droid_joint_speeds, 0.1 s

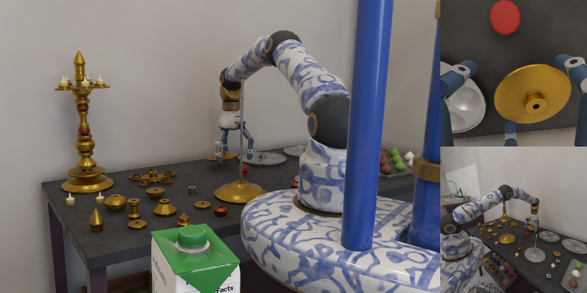R joints 39 61 16 55 -16 66 -54, 582 -326 51, -1 0 -100, 87 50 -1, 112, tips 0 -60 149, 60 28 147, -60 28 147. Torso joints 448. Base. Camera -340 850 443, 62 -75 -24, -77 -64 0

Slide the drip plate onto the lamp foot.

[0.15, -0.70, 0.07, 0.75, 0.19, -0.11, 0.23, 0.32, 0.000, 0.000, 0.000, 0.000, 0.000, 0.000, 0.000, 0.000, 0.000, 0.000, 0.000, 0.000, 0.00]
